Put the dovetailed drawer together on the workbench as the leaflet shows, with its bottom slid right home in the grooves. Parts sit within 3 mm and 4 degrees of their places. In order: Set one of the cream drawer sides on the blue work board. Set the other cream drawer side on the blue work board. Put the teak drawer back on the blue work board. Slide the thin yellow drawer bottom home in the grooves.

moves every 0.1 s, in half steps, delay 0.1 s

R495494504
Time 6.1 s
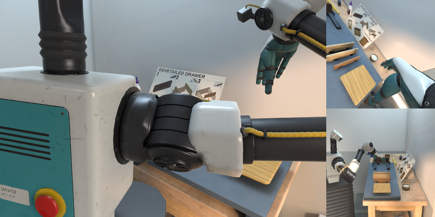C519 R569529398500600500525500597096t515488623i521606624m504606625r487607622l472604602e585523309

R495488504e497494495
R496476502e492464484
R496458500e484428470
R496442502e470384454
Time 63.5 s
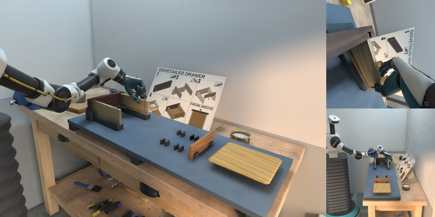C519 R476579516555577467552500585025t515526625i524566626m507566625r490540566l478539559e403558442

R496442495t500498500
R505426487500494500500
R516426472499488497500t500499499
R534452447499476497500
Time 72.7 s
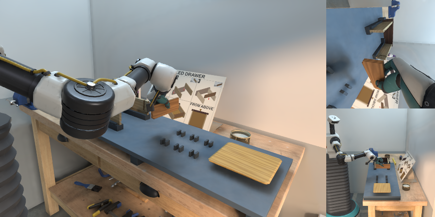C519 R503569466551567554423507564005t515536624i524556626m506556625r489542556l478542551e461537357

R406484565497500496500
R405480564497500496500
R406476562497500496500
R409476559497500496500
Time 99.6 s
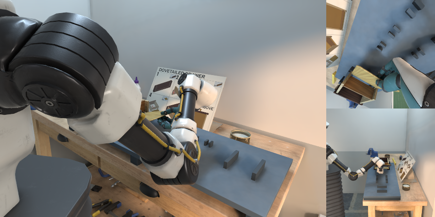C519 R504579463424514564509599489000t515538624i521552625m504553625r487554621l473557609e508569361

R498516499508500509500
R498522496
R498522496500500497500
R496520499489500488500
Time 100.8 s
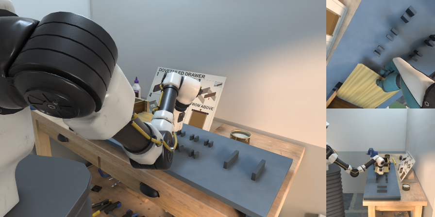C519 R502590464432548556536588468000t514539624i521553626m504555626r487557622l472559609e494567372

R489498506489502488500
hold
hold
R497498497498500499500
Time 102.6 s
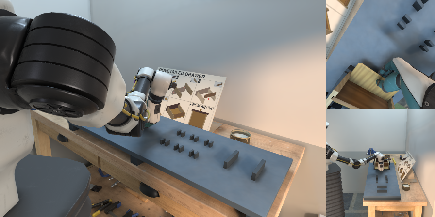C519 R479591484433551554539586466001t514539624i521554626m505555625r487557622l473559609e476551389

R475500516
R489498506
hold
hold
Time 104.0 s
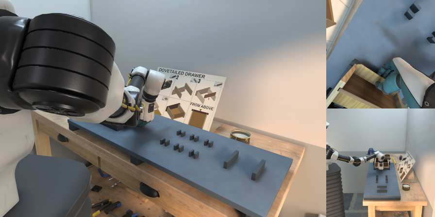C519 R474592488433551554538586466012t514533625i521560626m503560626r487561622l473562609e473547392

R513496485
R523496477t500501500i500502500
R528496471
R521494473501498498500t501504501i500493500m501494500r500494500l500496500
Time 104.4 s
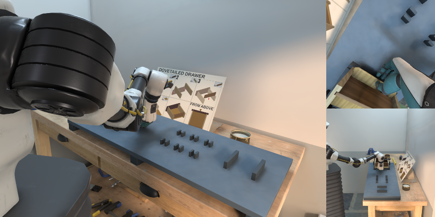C519 R477591485434552554539586466013t514533624i521560626m503561626r487561622l473562609e474550390

R510494480t501505500i500493499
R499494489503500497500t501505500i500491499m500494500r500494500l500496500
R495496496501500498500t500505500i500494499m500494500r500494500l500496500
R490498502t500504500l500496500
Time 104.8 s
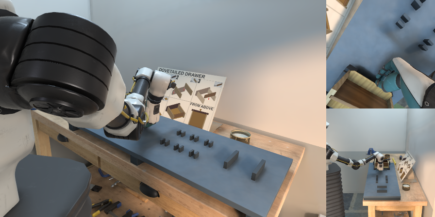C519 R480591482434552554540586467001t515538624i521553626m504554626r487555622l473558609e476555387

R488496508t500505500i500498500l500496500
R482496511t500505499i500497499m500498499
R478496513t501510496i499494497m500497498
R475496516t501509497i499494498
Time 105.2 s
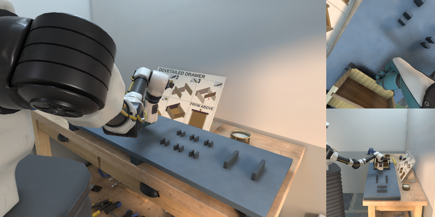C519 R478591484434552554540586467000t515541625i521551626m504550625r487551622l473553609e475553388

R474496517t501504499i500497499m500499500
R477496514
R484496510t501503499i500497499
hold
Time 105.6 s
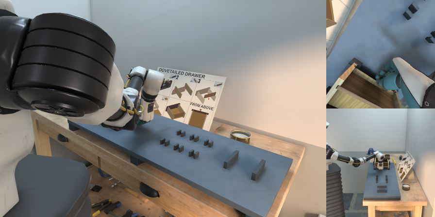C519 R473591487434552554540586467000t515541625i522551626m504550625r487551622l473553609e472549390

R494496500
hold
Rt501506498i499496498m500499499
Rt501510496i499493497m500498498
Rt502512496i499492497m500497498
Rt501506498i499495498m500499499
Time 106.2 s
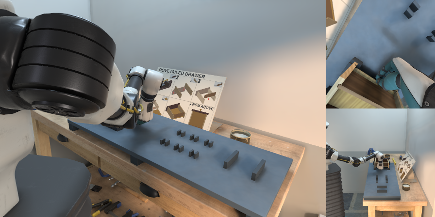C519 R473591487434552554540586467000t514543624i521551626m504550625r487551622l473553609e472548391

R500496497t501502499i500498499m501500500
R519488485502506501500t500495500i500504500m500506501r500506500l498505501
R541474469503512503500t500484501i501513501m500517502r500512500l499511501
R554454463506522502500t500478500i500522500m500520500r500521500l500517501
R555434468507528504500t500481500i500519500m500514499l500516500
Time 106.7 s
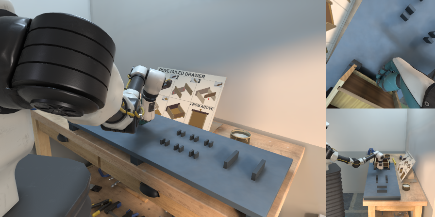C519 R476589485435551557538586466003t514538624i521556626m504556626r487556622l472558610e474552388

R545422479508532507500m500510499r500512500l500509500
R537420488509534508500l500508499
R525434496508528507500
R517450496505520504500
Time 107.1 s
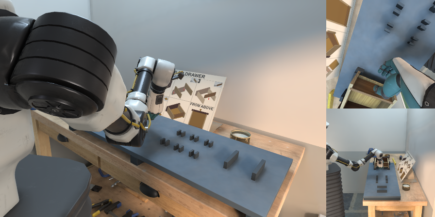C519 R487575481447545572527589464039t515520624i522574626m504573625r487574622l472574610e478558384

R510470498503512503500l500501500
R505482497
hold
hold
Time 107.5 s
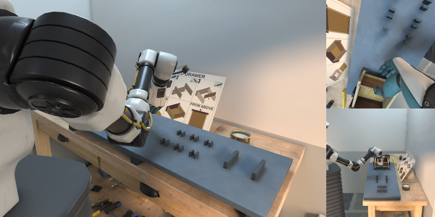C519 R490569481454542578521591464041t514519624i522575626m504574625r487575622l472577609e479558384

hold
hold
hold
hold
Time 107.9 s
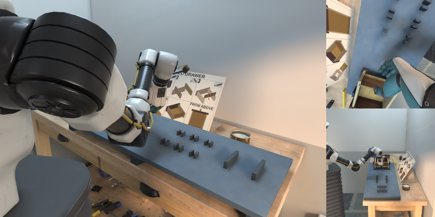C519 R490569481454542578521591464041t514519624i522575626m504574625r487575622l472577609e479558384

hold
hold
hold
hold
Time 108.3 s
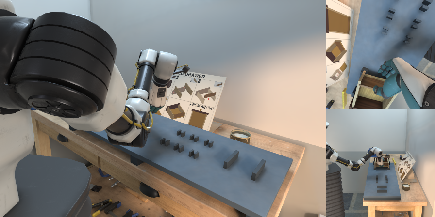C519 R490569481454542578521591464041t514519624i522575626m504574625r487575622l472577609e479558384

done
